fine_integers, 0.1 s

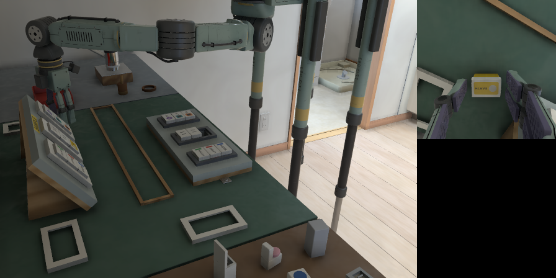R 826 -60 54, 0 0 -100, -45 89 0, 56. Base. Camera 891 1087 540, -38 -80 -47, -90 43 0
82586,-6046,5411,7344,-30530,6,5633,0,0,0

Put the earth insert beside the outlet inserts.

82579,-6054,4751,7342,-30537,4,3133,-13,24,2
